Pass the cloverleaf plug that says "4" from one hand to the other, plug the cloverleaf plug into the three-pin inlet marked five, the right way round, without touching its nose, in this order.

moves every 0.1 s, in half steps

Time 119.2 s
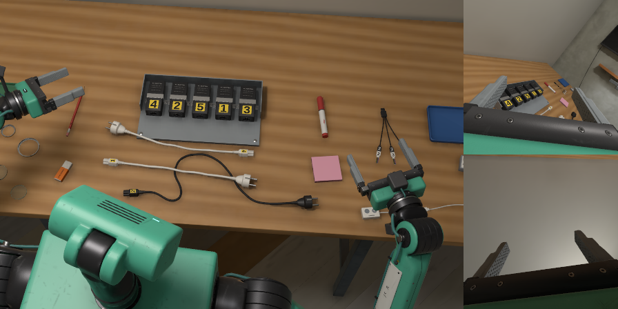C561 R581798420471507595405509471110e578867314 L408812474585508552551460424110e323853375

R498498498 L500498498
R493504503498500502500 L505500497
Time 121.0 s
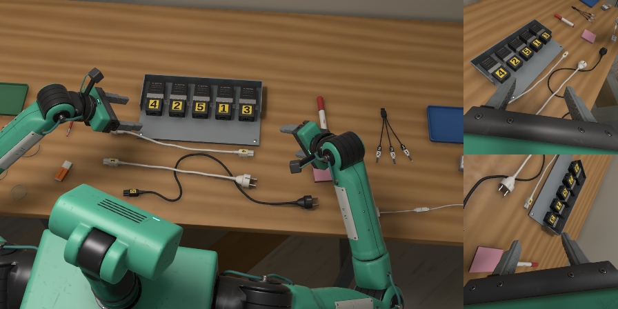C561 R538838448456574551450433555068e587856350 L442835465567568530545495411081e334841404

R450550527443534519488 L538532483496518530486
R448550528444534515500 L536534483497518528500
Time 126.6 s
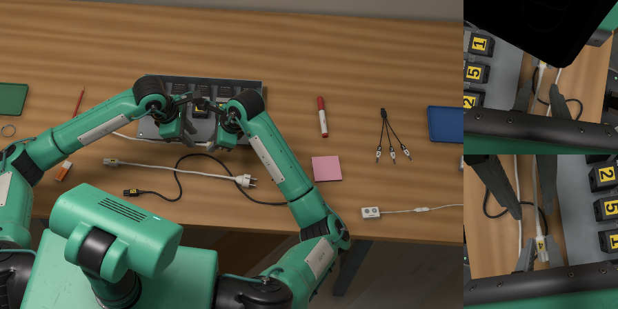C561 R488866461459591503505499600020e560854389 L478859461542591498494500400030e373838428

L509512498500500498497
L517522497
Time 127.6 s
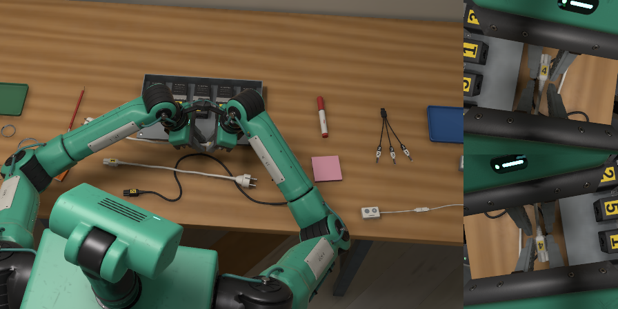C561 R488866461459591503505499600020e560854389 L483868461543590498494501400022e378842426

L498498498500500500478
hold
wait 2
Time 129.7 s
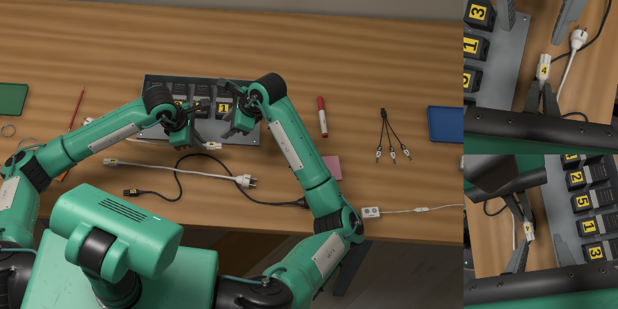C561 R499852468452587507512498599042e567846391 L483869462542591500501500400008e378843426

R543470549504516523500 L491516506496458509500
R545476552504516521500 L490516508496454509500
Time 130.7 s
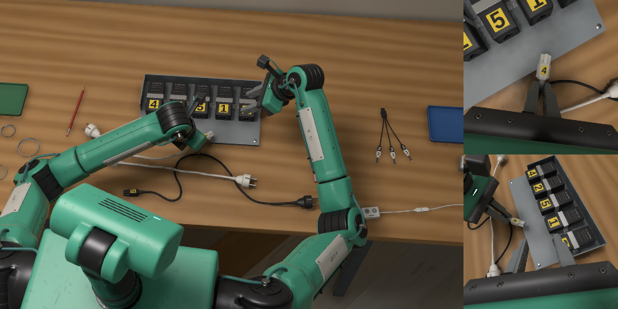C561 R512849484437575518527500596042e569845391 L480876468521594525576501435008e385849423

L495508513506450499500
L495508513507452497500e516498501
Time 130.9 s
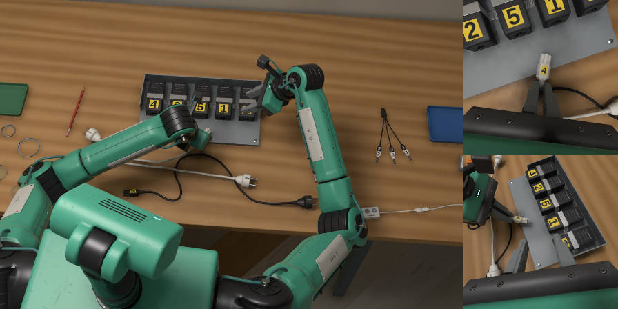C561 R512849484437575518527500596042e569845391 L480877469516594531587502450008e387850422

L495508513507452497500e506480513
L495506515509454496500e504468523
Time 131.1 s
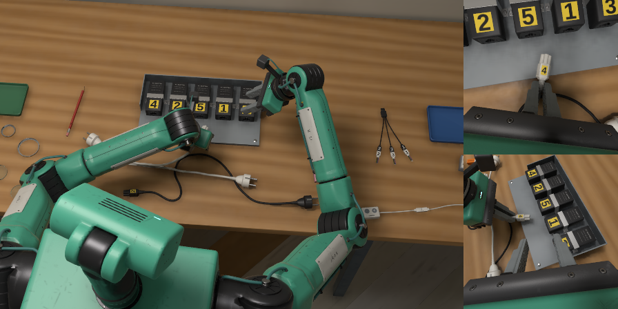C561 R512849484437575518527500596042e569845391 L480878471511593535594502466008e388848423

L495508515509458496500e504468523
L495506515507464495500e504472519
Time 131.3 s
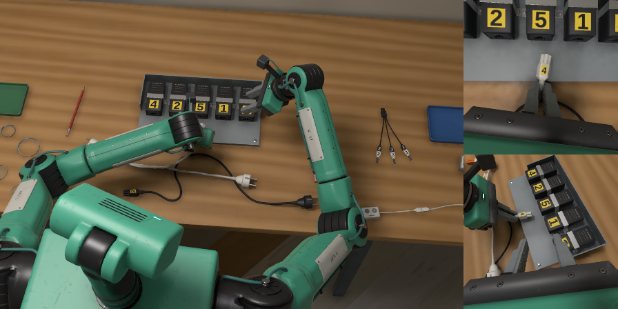C561 R512849484437575518527500596042e569845391 L479880473506591540598501481008e388845425

L497504514505476495500e505476517
L499502514503488496500e503478515
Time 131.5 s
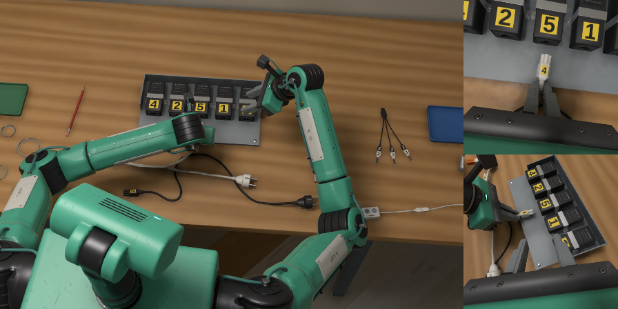C561 R512849484437575518527500596042e569845391 L479880474504590543600500491008e388843427

L498502510e502484511
hold
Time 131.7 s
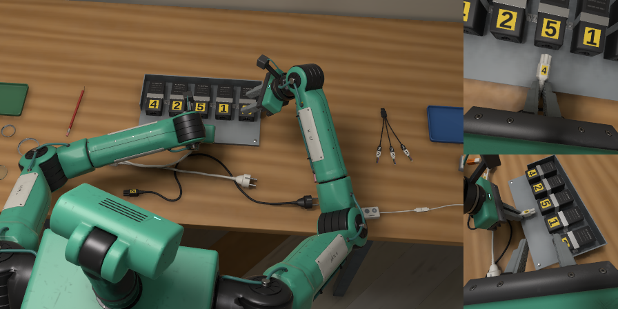C561 R512849484437575518527500596042e569845391 L479880476504590543600499493008e388841428

L498498500500500500500
hold
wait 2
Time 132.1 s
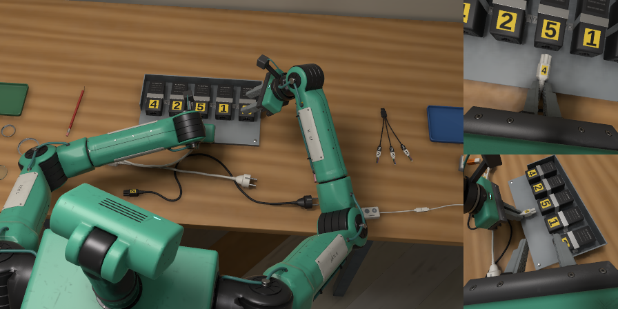C561 R512849484437575518527500596042e569845391 L479880476504590543600499493008e388841428

L500502502502498502500
L499504506504496503500
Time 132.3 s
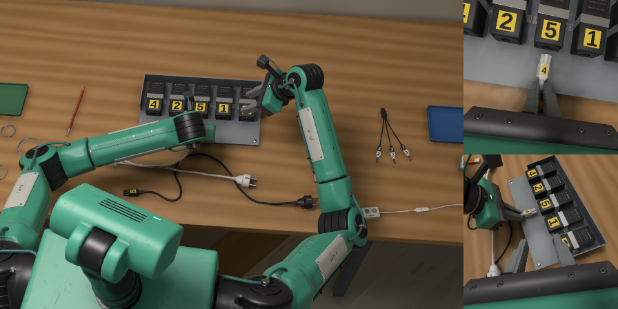C561 R512849484437575518527500596042e569845391 L479881477502590543600501493008e388840428

L500502510505496503500
L500500512
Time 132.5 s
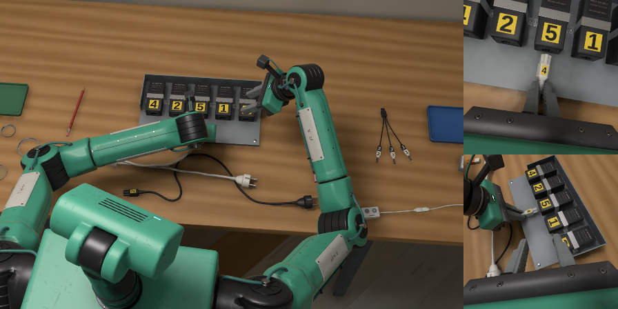C561 R512849484437575518527500596042e569845391 L479881478501589545600502495008e389840428

L500498510
L498498508
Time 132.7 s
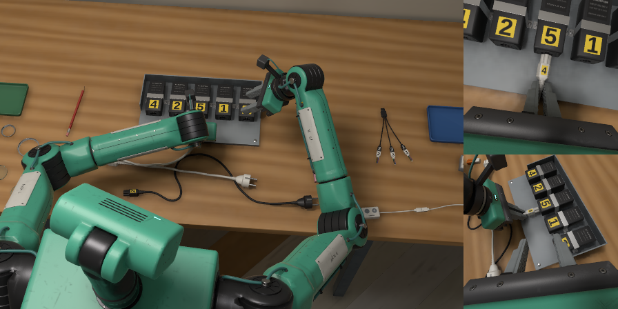C561 R512849484437575518527500596042e569845391 L479882479501589545600502495008e390840429

L499498506
L501498506
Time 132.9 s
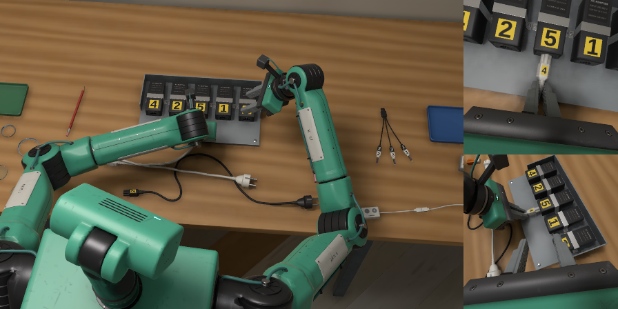C561 R512849484437575518527500596042e569845391 L479882480501589545600502495008e390840429

L499496504
hold
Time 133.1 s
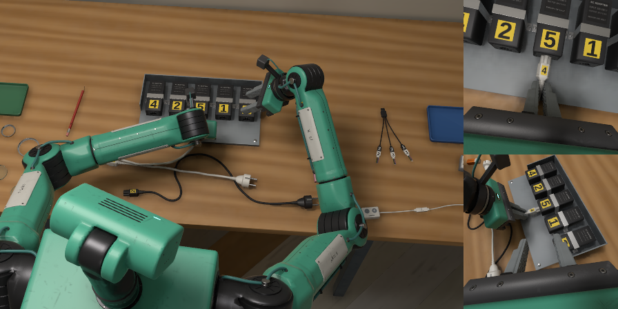C561 R512849484437575518527500596042e569845391 L480881480501589545600502495008e390840429

L498498500502500500500
hold
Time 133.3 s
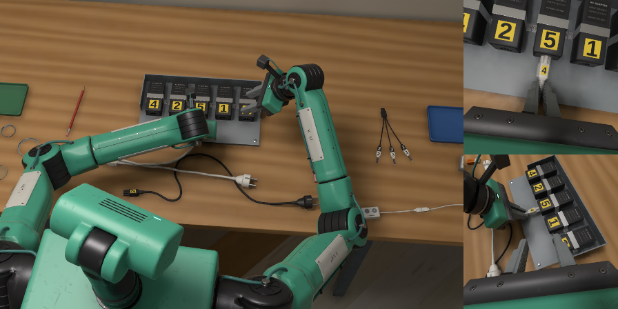C561 R512849484437575518527500596042e569845391 L480882480501589546600502495008e390840429

hold
hold
L499498504
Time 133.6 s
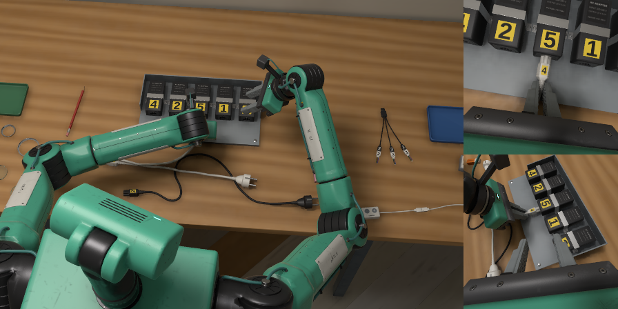C561 R512849484437575518527500596042e569845391 L480882480501589546600502495008e390840429

L500498508
L500496512
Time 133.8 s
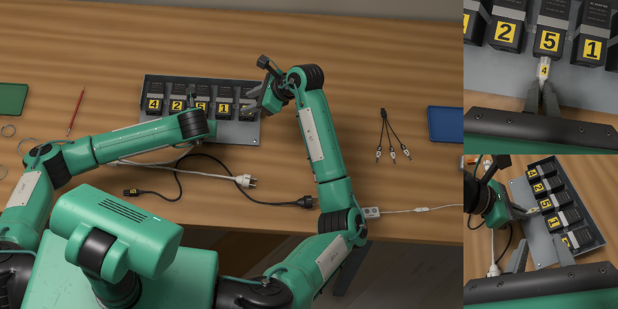C561 R512849483437575518527499596042e569845391 L480882481500589545600502495008e391839429

L499496516
L499498516
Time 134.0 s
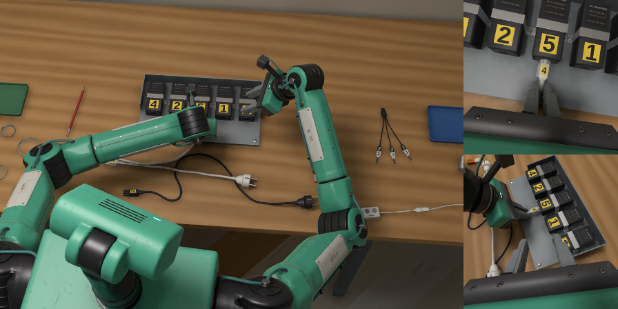C561 R512849483437575518527500596042e569845391 L480881482500589545600502495008e391839429

L499498516
L498498520
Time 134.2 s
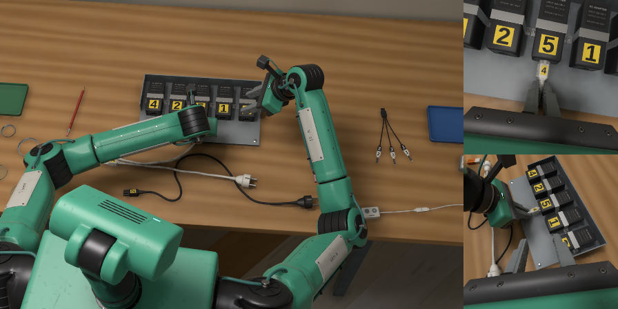C561 R512849483437575518527499596042e569845391 L480881482500590544600502495008e391839429

L498498522
L498498522
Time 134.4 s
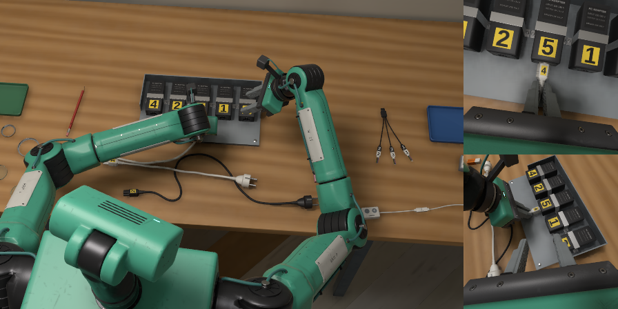C561 R512849483437575518527499596042e569845391 L480881483500590544600502495008e392838430

L497500514
L497500505
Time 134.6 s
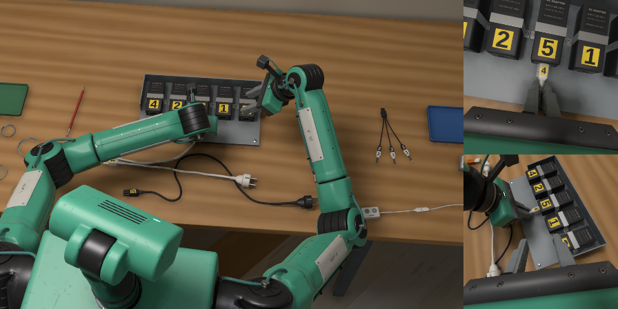C561 R512849483437575518527499596042e568845391 L480881483500590544600502495008e392838430

L498500502
L496500497
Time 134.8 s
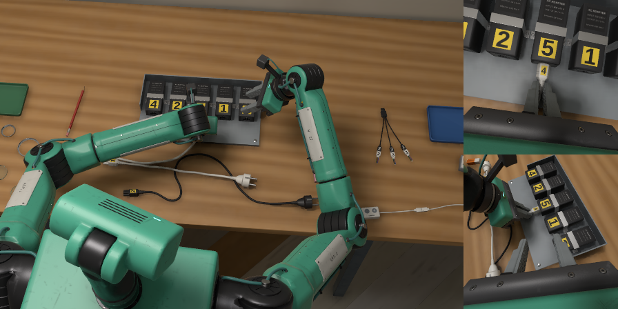C561 R512849484437575518527500596042e569845391 L480881483500589545600502495008e392839430

L497500495
hold
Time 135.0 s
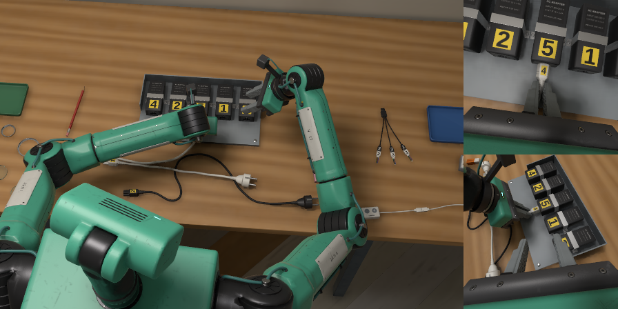C561 R512849484437575518527500596042e569845391 L480881483501589546600502495008e391839430

hold
L497500495498500500524
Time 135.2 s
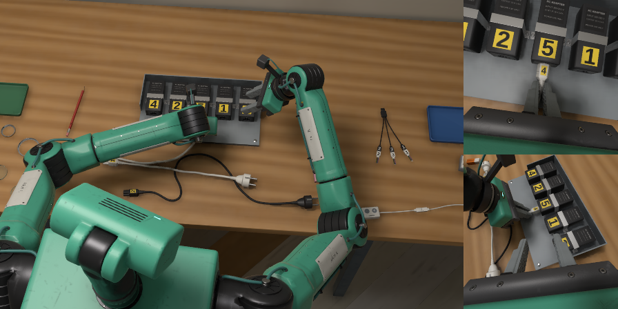C561 R512849484437575518527500596042e569845391 L480881483501589546600502495010e391839430

hold
hold
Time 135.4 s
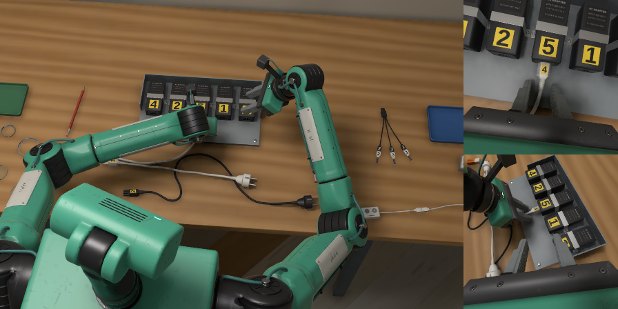C561 R512849483437575518527500596042e569845391 L480882483501589545600502495032e391839429

L498496500
L498494498
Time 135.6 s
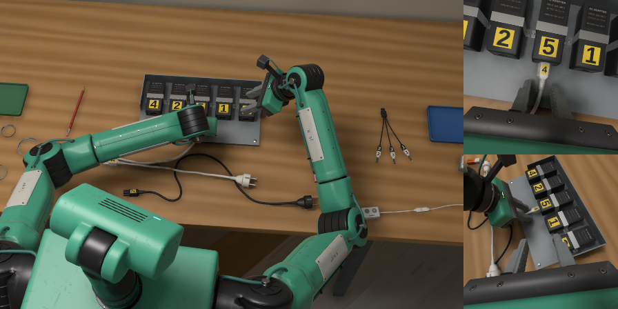C561 R512849483437575518527500596042e569845391 L480881483501589545600502495032e391839429

L498484491
L498470481
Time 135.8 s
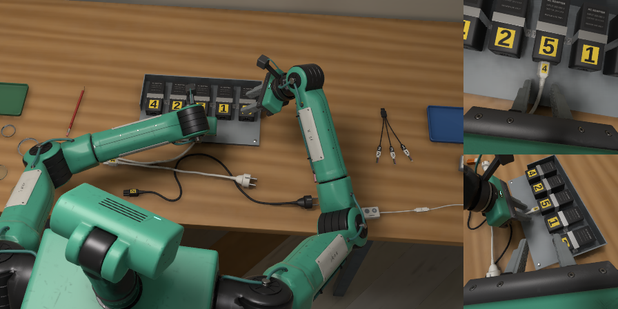C561 R512849484437575518527500596042e569845391 L480880482501589545600502495032e391839430

L498450469
L498438457e493466517
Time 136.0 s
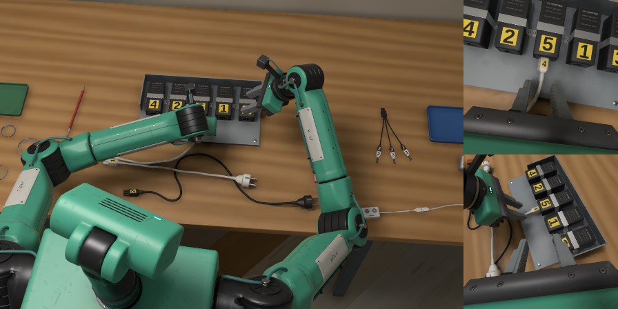C561 R512849484437575518527500596042e569845391 L480874479501589545600502495032e390838430

L496432446e489454522
L495432442e489442526
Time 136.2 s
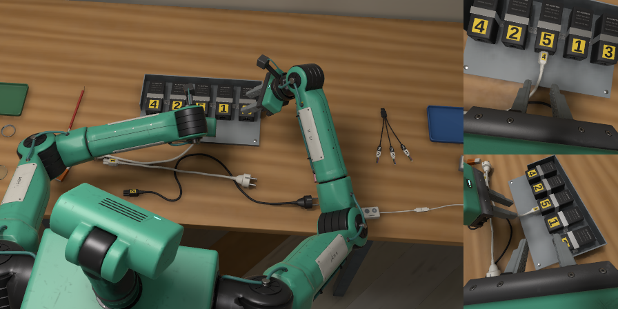C561 R512849484437575518527500596042e569845391 L480867473501589546600502495032e389833432

L496438440e491448523
L497442442e496446522
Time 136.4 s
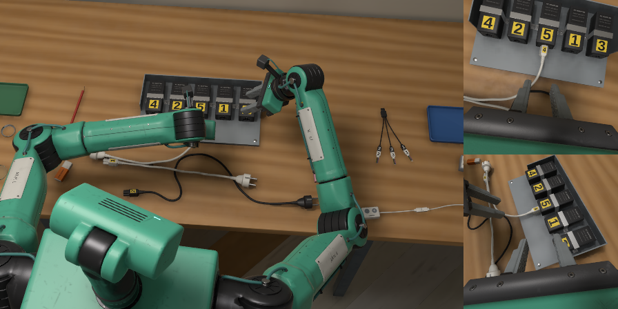C561 R512849484437575518527500596042e569845391 L479861467501589546600502495032e387827435

L496454448e497452518
L496464460e500466512
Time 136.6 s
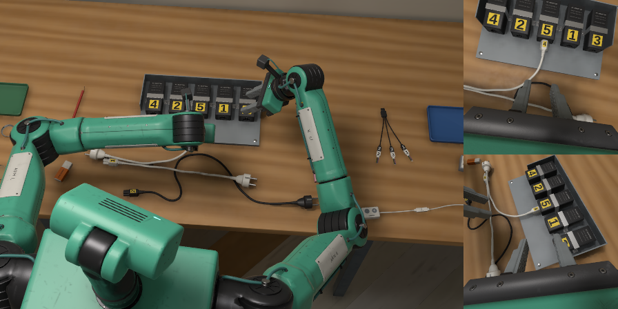C561 R512849484437575518527500596042e569845391 L479856462501589546600502495032e387822437

L495476473e500476508
L497488483e499480506
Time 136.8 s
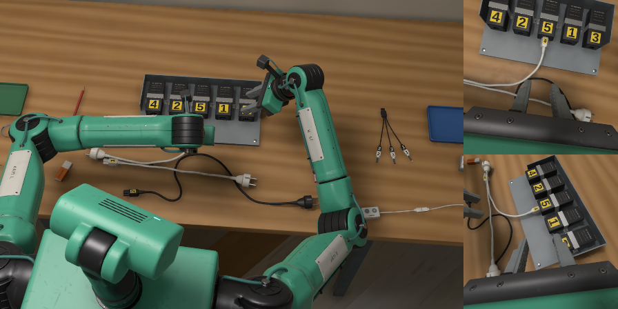C561 R512849484437575518527500596042e569845391 L479855460501589546600502495032e387820438

L498492491e502490502
Le502498500
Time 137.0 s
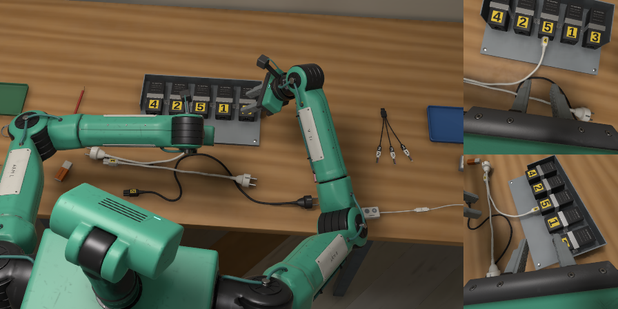C561 R512849484437575518527500596042e569845391 L479854459501589545600502495032e387818438

hold
hold
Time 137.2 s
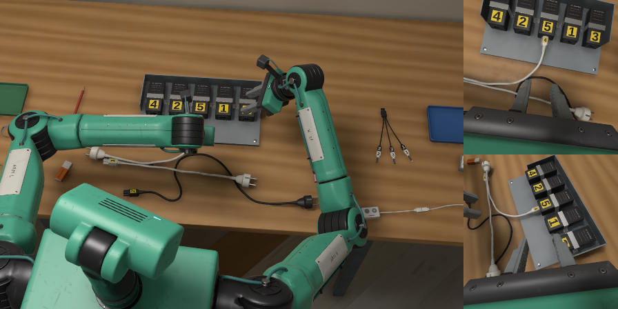C561 R512849484437575518527500596042e569845391 L479854459501589545600502495032e387818438

hold
hold
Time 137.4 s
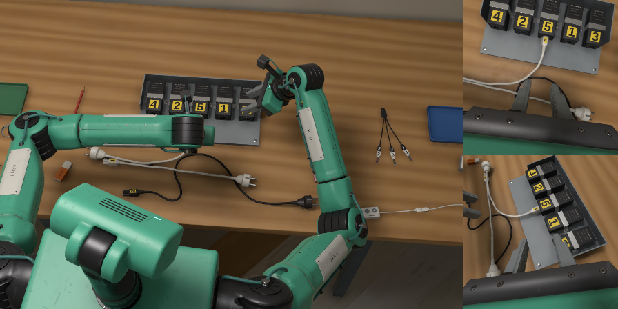C561 R512849484437575518527500596042e569845391 L479854459501589545600502495032e387818438

hold
hold
